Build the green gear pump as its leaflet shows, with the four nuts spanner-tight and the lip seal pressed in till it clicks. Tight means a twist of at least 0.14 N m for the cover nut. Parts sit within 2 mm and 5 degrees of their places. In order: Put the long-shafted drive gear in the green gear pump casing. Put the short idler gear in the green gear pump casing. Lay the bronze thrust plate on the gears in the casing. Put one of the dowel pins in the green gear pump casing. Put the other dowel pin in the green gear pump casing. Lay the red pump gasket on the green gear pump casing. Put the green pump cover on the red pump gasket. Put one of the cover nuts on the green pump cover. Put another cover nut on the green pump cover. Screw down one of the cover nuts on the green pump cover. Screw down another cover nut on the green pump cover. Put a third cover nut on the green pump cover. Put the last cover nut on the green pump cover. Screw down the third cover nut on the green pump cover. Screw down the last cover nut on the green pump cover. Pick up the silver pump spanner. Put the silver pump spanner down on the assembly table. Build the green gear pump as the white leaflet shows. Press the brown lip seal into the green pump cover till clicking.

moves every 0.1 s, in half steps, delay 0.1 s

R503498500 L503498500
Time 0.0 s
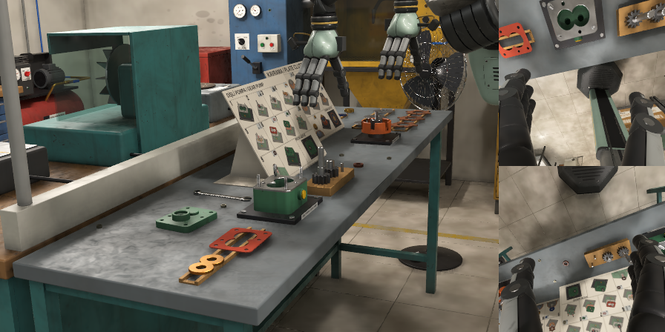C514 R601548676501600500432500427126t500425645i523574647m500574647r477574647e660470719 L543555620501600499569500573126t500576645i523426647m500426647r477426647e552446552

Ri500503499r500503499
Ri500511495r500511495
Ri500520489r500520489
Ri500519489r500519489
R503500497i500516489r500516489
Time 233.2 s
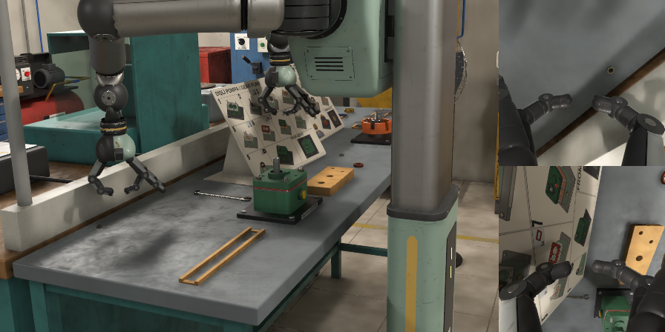C514 R522583723500600500594500465024t500478629i523602629m500520630r477602629e590495742 L419612617500600499404500471024t500522629i523400631m500480630r477399631e437504555

L463524471501460502500e501522492
L488508489500486500500e501510502
hold
hold
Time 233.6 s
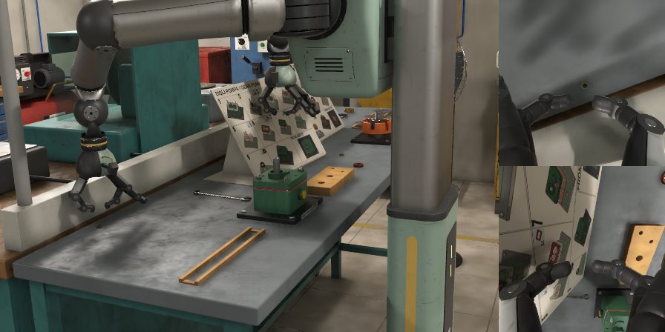C514 R522583723500600500594500465024t500478629i523602629m500520630r477602629e590496742 L411617611500600500418500442024t500522629i523400631m500480630r477399631e437509552

L500506497501476502500
L497512497501450502500
L496516495502440499500
L497518497502440499500
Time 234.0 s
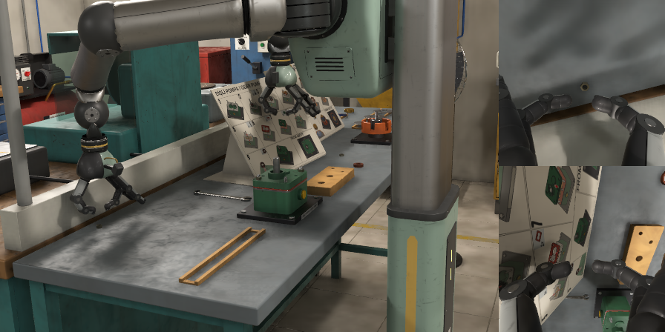C514 R522583723500600500594500465024t500478629i523602629m500520630r477602629e590496742 L411619611500600500430499428024t500522629i523400631m500480630r477399631e437511552

L499522498501446502500
L499528498501454502500
L500526497500474500500
L500520497500490500500
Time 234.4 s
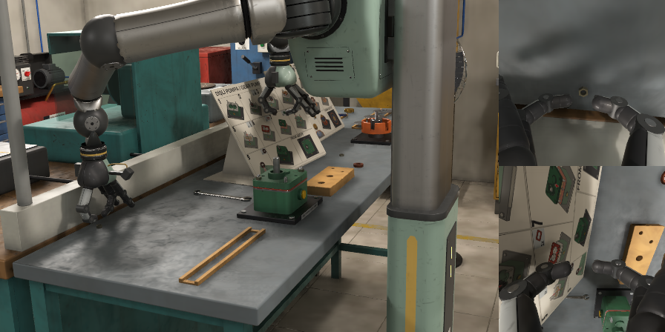C514 R522583723500600500594500465024t500478629i523602629m500520630r477602629e590496742 L410623611500600500461500408024t500522629i523400631m500480630r477399631e438517552

L502512499
hold
hold
hold
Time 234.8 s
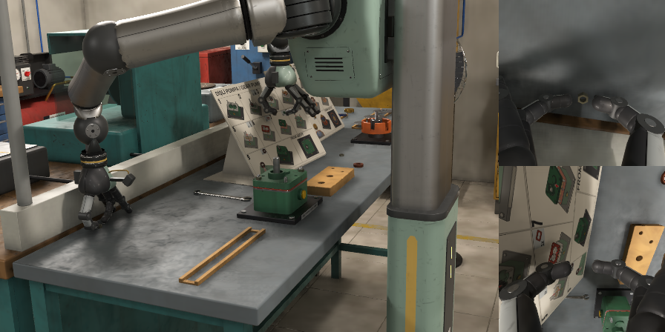C514 R522583723500600500594500465024t500478629i523602629m500520630r477602629e590496742 L410627611500600500469499405024t500522629i523400631m500480630r477399631e438519553

hold
hold
L499498498
hold
L500498497
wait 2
Lt500498500i500498498m500502500r500498498
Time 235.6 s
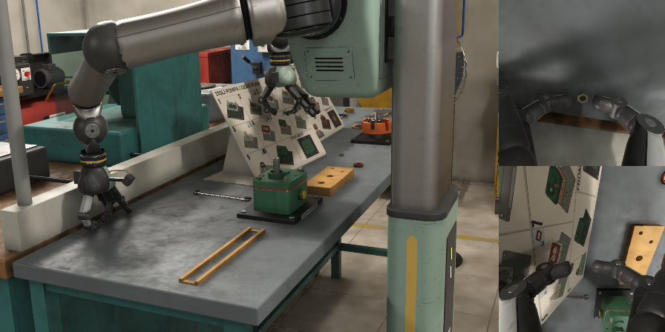C514 R522583723500600500594500465024t500478629i523602629m500520630r477602629e590496742 L410627611500600500469499405024t500522629i523400631m500480630r477399631e438519553

L503500497502494499500t500495500m500505500
L505500496502488499500t500495500
Lt500496500m500505500
Lt500497500m500505500
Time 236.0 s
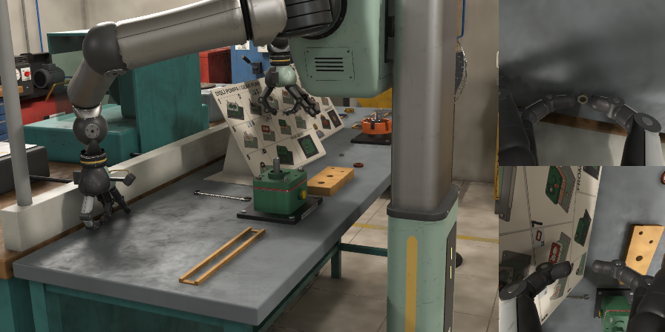C514 R522583723500600500594500465024t500478629i523602629m500520630r477602629e590496742 L410627611500600500474500403015t500518629i523400632m500485630r477400632e438520553

Lt500497500m500505500
L502498499t500496499m500505500
Lt500496499m500505500
Lt500499500m500505500
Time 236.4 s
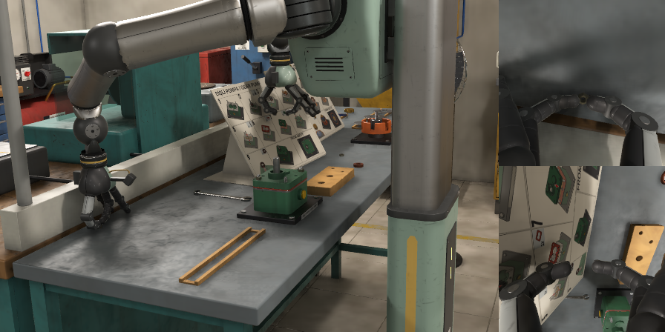C514 R522583723500600500594500465024t500478629i523602629m500520630r477602629e590496742 L410627611500600500474500403007t500515629i523400632m500490631r477400632e438520553

Lt500499498m500503498r500498498
Lt500497497i500501501m500505496r500501501
R500494497 Li500504503r500504503
R500470497 Lt500495498i500505504m500506497r500505504
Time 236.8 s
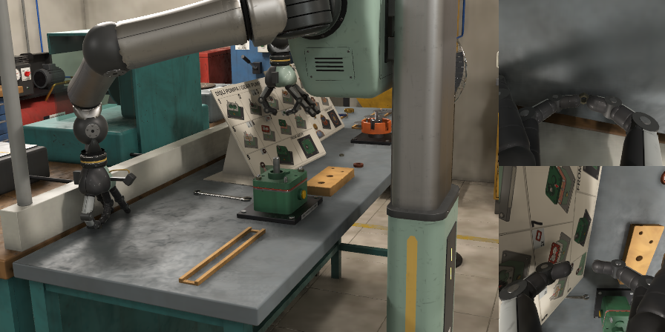C514 R522583723500600500594500465024t500478629i523602629m500520630r477602629e590496742 L410627611500600500474500403007t500515629i523401633m500491631r477401633e438520553

R502448496e500472497 Li500505504r500505504
R502458496e500468497 L502492496t500496498i500506504r500506504
L502486496
L500484497
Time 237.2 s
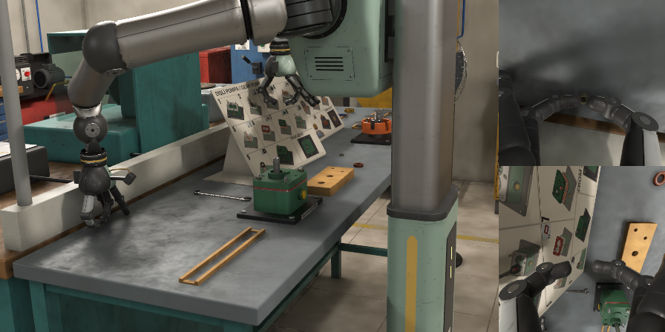C514 R522575723499600500594501465024t500478629i523602629m500520630r477602629e591492742 L410626610500600500474500403007t500515629i523408638m500490631r477408638e438519552

L499480498i500504502r500504502
L502456499i500505503r500505503
L503428497
L502414496i500505502r500505502
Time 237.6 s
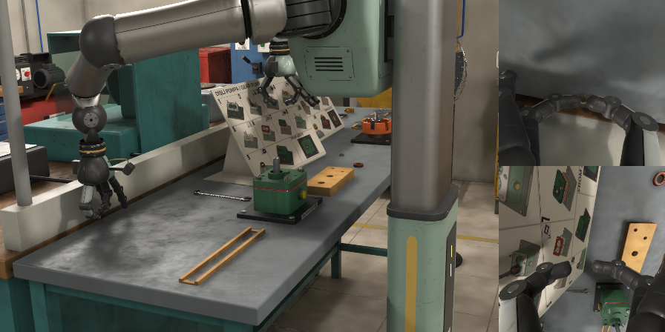C514 R522576723500600500594500465024t500478629i523602629m500520630r477602629e591491742 L410619611500600500474500403007t500515629i523413641m500490631r477414641e438516551

L502408496e495434494
L502404496500498500500e496410498
L502404496e502404506
L502406496e507410505
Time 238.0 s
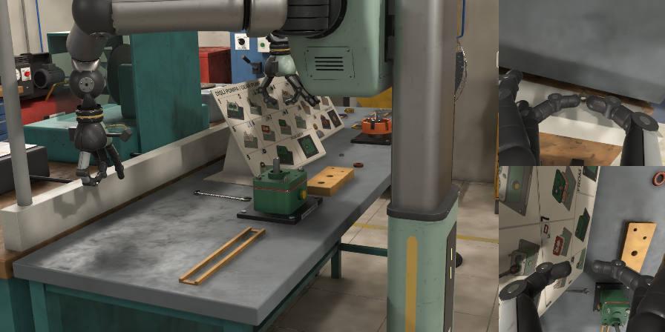C514 R522575723500600500594500465024t500478629i523602629m500520630r477602629e591491742 L410599611500600501475501403007t500515629i523418643m500490631r477418643e437502547

R502498499 L502410496e510426502
L502442496
L503478497
hold
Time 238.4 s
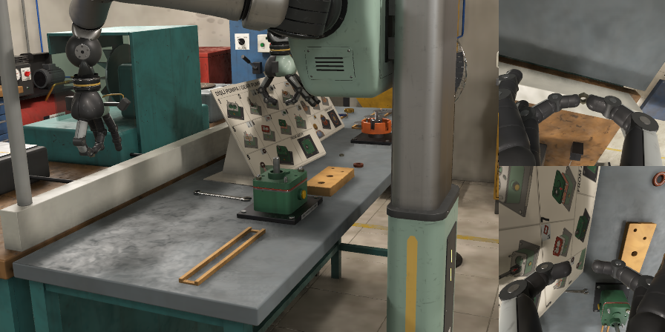C514 R522576723500600500594500465024t500478629i523602629m500520630r477602629e591491742 L410584611500600501475501403007t500515629i523418642m500490631r477418642e438486547

hold
hold
hold
R502498496
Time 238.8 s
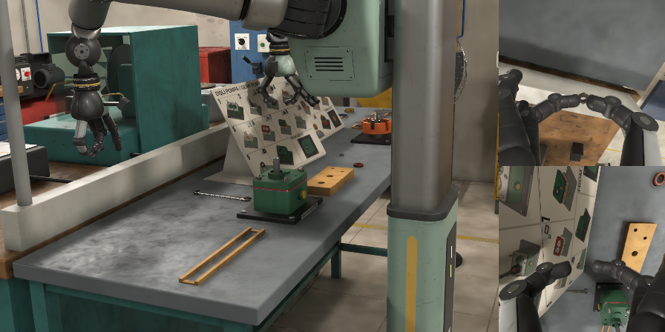C514 R522576723500600500594500465024t500478629i523602629m500520630r477602629e591491742 L410584611500600501475501403007t500515629i523418642m500490631r477418642e438486547

R501498494 L502500496
L502500496
hold
hold
B497500500
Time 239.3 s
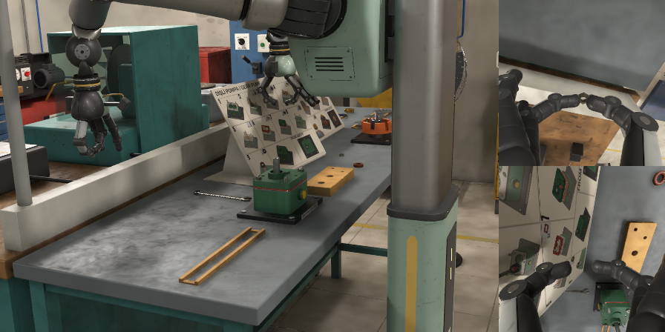C514 R522576723500600500594500465024t500478629i523602629m500520630r477602629e591491742 L410584611500600501475501403007t500515629i523418642m500490631r477418642e438486547

B487500500
B473501500
B459501500
B449502500
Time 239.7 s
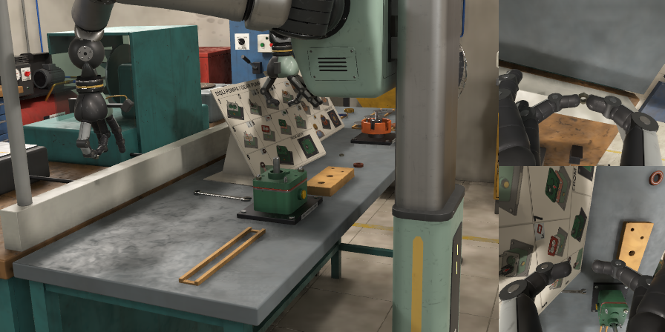C514 R525576721500600500594500465024t500478629i523602629m500520630r477602629e596491739 L414585609501600500475501403007t500515629i523418642m500490631r477418642e443486544

B443502500
B442502500
B445501501
B453501501
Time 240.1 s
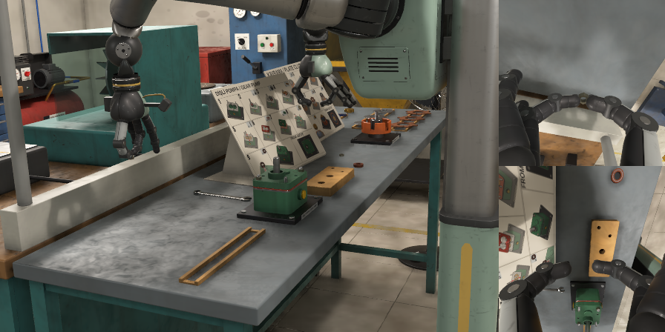C514 R549575708499600500594501465024t500478629i523602629m500520630r477602629e618491728 L437583596500600501475501403007t500515629i523418642m500490631r477418642e465486532

B464501500
B477501500
B491500500
hold
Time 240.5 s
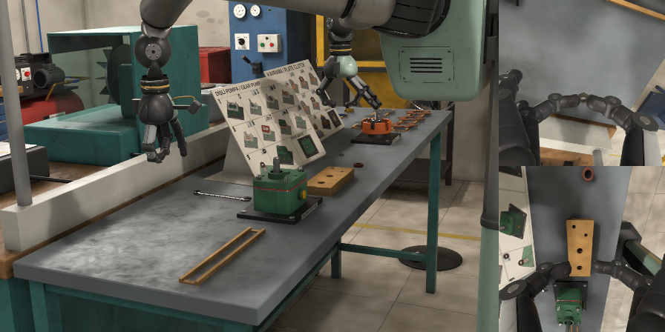C514 R562575701500600500594501465024t500478629i523602629m500520630r477602629e631491721 L451584589500600501475501403007t500515629i523418642m500490631r477418642e479487526

hold
hold
hold
hold
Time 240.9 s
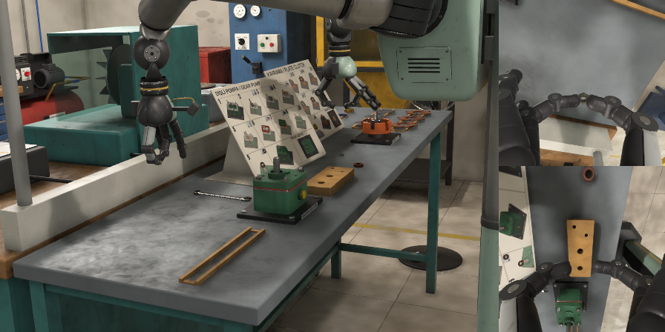C514 R562576702500600500594500465024t500478629i523602629m500520630r477602629e631491721 L450585589501600501475501403007t500515629i523418642m500490631r477418642e480487525

hold
hold
hold
Re494486502 L541500516500512500500e499488511
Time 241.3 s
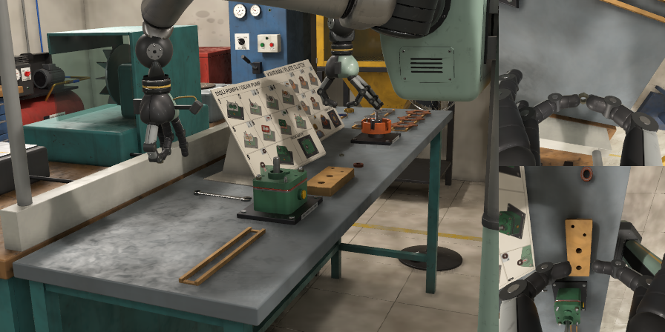C514 R563575701500600500594501465024t500478629i523602629m500520630r477602629e632491720 L452584589500600501475501403007t500515629i523418642m500490631r477418642e480486525

L585498531500524500500e499488514
L603496540501528502500e499494524
L601500539500528500500
L598498541500528500500
